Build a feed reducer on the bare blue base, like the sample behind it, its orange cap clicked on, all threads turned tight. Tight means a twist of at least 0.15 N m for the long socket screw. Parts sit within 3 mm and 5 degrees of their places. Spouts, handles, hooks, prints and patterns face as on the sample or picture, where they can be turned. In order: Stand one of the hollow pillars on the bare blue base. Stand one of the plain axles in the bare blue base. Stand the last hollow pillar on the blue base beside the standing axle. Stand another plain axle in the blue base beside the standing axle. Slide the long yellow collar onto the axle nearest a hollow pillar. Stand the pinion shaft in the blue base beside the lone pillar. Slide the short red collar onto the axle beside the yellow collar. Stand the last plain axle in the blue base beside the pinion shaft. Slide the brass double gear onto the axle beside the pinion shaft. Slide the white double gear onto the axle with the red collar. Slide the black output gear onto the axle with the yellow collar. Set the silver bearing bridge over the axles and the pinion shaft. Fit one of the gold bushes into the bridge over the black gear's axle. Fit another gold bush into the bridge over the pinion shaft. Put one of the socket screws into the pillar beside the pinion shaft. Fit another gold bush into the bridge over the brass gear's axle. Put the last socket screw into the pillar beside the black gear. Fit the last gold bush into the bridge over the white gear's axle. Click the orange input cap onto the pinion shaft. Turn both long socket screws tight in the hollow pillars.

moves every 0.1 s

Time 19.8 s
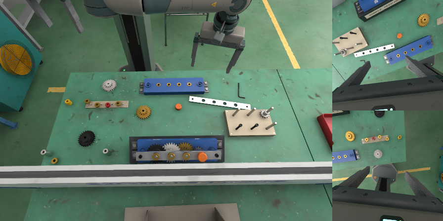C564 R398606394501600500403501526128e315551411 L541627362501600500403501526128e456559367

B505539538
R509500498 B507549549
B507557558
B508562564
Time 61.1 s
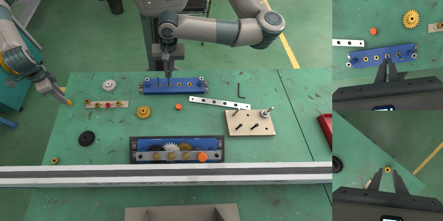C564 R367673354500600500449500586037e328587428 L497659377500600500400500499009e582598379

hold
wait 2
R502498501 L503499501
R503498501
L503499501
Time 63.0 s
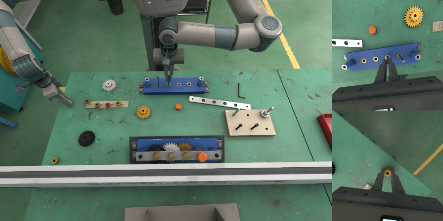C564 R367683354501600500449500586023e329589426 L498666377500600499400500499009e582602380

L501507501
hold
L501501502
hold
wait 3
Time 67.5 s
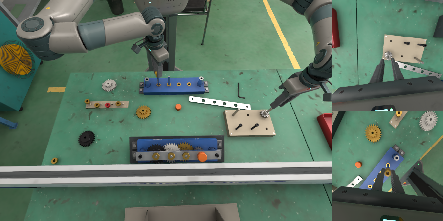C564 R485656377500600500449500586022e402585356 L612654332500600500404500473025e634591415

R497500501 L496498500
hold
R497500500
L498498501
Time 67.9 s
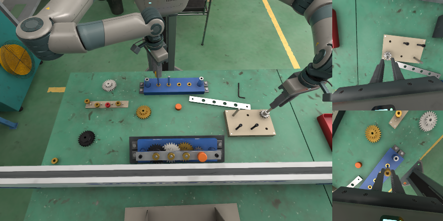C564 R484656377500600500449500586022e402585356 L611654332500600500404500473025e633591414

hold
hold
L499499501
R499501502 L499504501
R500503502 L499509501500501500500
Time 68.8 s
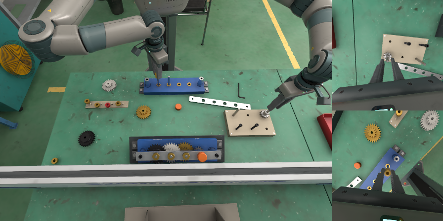C564 R484659377500600500449500586022e402587356 L611659332500600500403500474025e633593414

R499516501 L499514501
R499521501 L499513501
R499524501 L499512501
R499525501 L499510501
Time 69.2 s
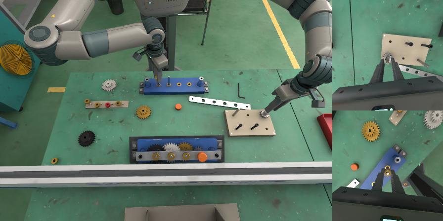C564 R484666377500600500449500586022e402591357 L611664332500600500403500474025e633595414

R499525501 L499507501
R499524501 L499504501500500500475
R499521502
R499515501
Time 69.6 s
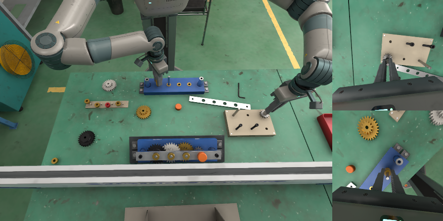C564 R484674377500600500449500586022e402597357 L611666332500600500403500474009e633596414

R499509501
hold
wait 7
L500499501
hold
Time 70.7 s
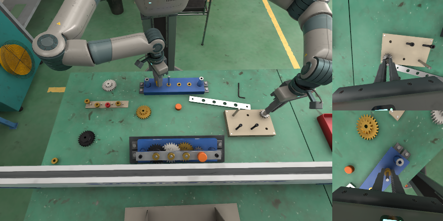C564 R484675377500600500449500586022e402599357 L611666332500600500403500474009e633596414

hold
R499501501500500500516 L499490501
R499499501 L499478501
R499491501 L498461502
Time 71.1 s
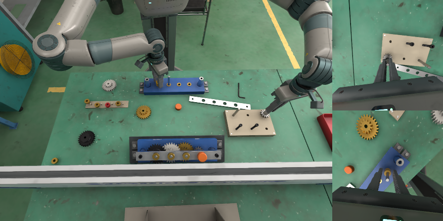C564 R484675377500600500449500586038e402599357 L611664332500600500403500474009e633596414

R498479501500501500500e499483498 L495448503
R493464499500502500500 L487441509
R485455495500504500500 L476441514
R471455490500505500500 L464450521
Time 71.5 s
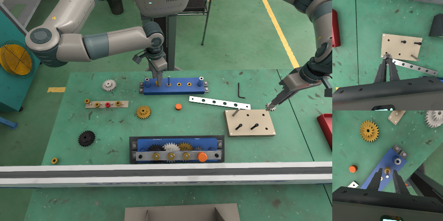C564 R483668377500600500450500587038e400592357 L609649333500600500403500474009e634588415

R457462485500506500500 L453462526500500500500
R446475480500506500500 L445477531
R440486478500506500500 L441487533
R438496477500505500500e439495534 L440496534e494499493
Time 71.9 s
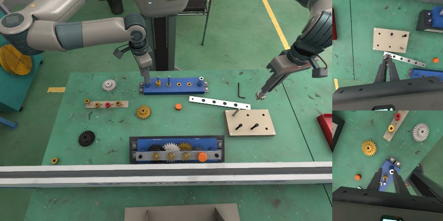C564 R467656370501600500457500590038e383586364 L592637342501600499403500474009e634585415

R437501476500506501500 L440501534e493500491
R437505476500506501500 L440504535
R438507477500506501500 L439505535
R438510477500506501500 L439505535
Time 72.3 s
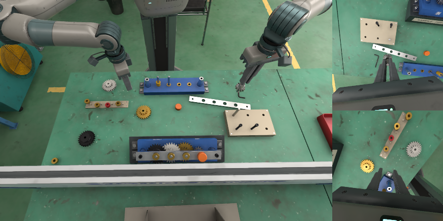C564 R447658362500600500463500593038e363585376 L573638353501600499403501474009e632585412

R439512477499506501500 L439505535
R440518477499506501500e465506536 L440505535
R444524479499505500500e472505532 L440506535
R454530484500505500500e479508525 L441508535
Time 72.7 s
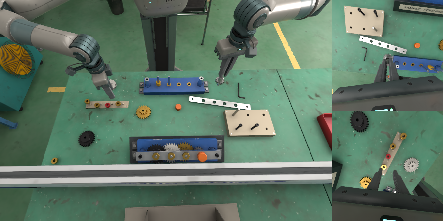C564 R428663354500600500469500595038e351587388 L553640363501600500403501474009e625586405

R467532488499504500500 L442511534
R481529494499504501500 L444516533
R491523497 L448521531
R497514500 L458528526
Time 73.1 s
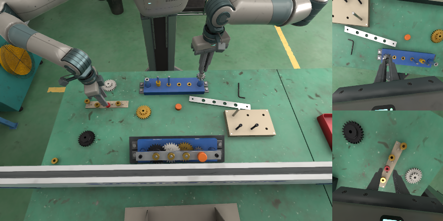C564 R419673350500600500473500596038e347590393 L534645373501600500403501474009e614589395

L469532520
R501501501500500500500 L482530512500500501500
L492523507
L498514503
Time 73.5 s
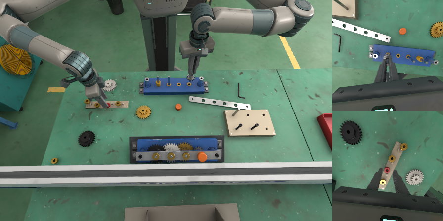C564 R418675350500600500474500596038e347591393 L525655378500600500403500474009e608596392

hold
hold
hold
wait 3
R502498502 L503498501
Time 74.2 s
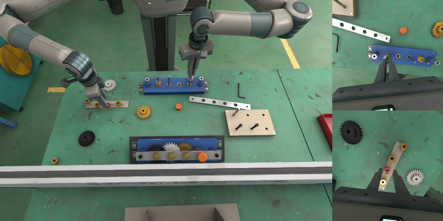C564 R419675350500600500474500596038e347591393 L525657378500600500403500474009e608597392

R503498502
hold
hold
hold
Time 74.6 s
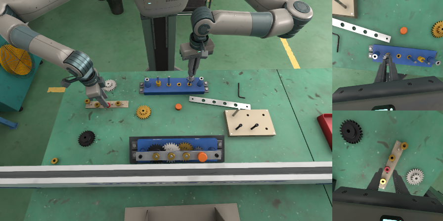C564 R419675350500600500474500596038e347591393 L526657378500600500403500474009e609597392

hold
R500504500 L500500501
R500509499 L500501500
R500511499 L499501500
R500510500 L499501500
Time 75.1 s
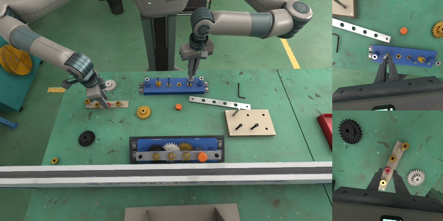C564 R419677350500600500474500596038e348592392 L525657378500600500403500474009e609598392

R500507501 L499501501
R501506501 L500501501
R501505501 L501503501
R501506501 L501506501
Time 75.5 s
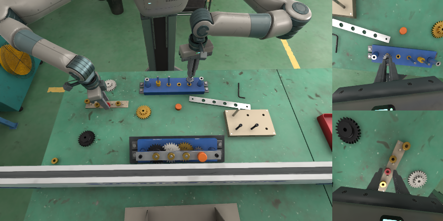C564 R419680349500600500474500596038e348593392 L525658378500600500403500474009e608598392

R501507501 L501509501
R501507501 L501511501
R501506501 L501512501
R500504501500500500461 L501513502
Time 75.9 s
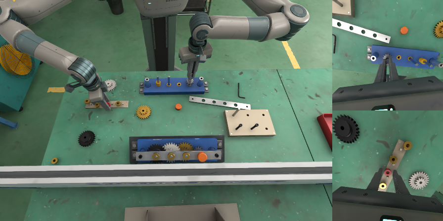C564 R419682349500600500474500596038e348594392 L525662377500600500403500474009e608601392

L501513502e501506502
L501511502
L500507502
hold
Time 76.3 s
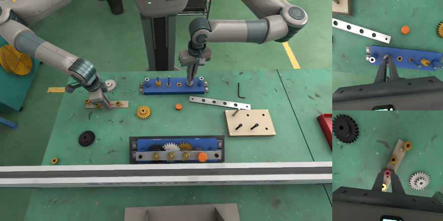C564 R419683349500600500474500596022e348595392 L525666378500600500403500474009e608602393

hold
hold
hold
R502490501 L501501501500500500516
R505481502500499500500 L501499501
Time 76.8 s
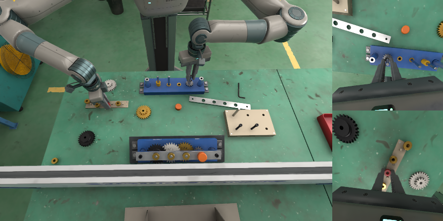C564 R419682350500600500474500596022e348594392 L525666378500600500403500474025e608602393

R515471506500498500500 L501491501
R527466510500496500500 L501479501
R540467515500495500500 L502464501
R549470516500495500500e526490470 L504452499
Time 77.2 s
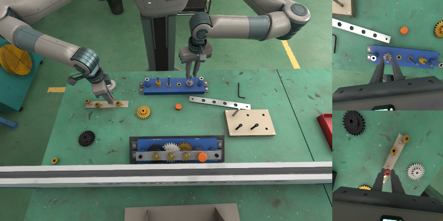C564 R428672352500600500470500595022e350592389 L525659378500600499403500474025e608599392

R554475519500495500500 L510445492
R556478519500495500500 L519446484
R557481520500495500500 L530457473
R558483520500495500500 L539471465
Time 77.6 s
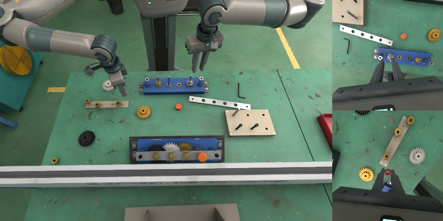C564 R446665359500600500464500593022e362589378 L532643371500600500403500474025e612588393

R558484521500495500500e549494463 L545487460
R558484520500495500500 L547499458
R558484520500495500500 L548507457500499500500
R557484520500495499500 L548512457
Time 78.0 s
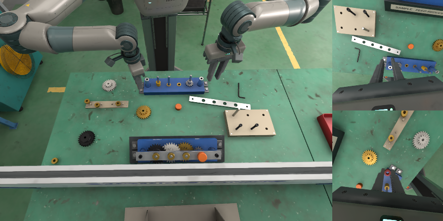C564 R465660365499600499459500591022e378587366 L547642358500600501404500474025e619587399

R557485520500495499500 L547515456
R557486521501495499500 L547516457
R558487521501495500500e563493476 L546517457
R557489520500495500500e563492479 L546517457
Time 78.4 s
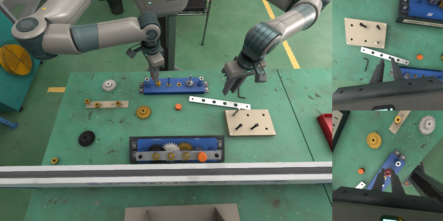C564 R483656372499600500454500589022e398586358 L563648343499600501404500473025e623590402

R552494518500495500500 L541517461
R544500516500496499500 L535516467
R529507512500497499500 L524515478
R516510507 L513513486
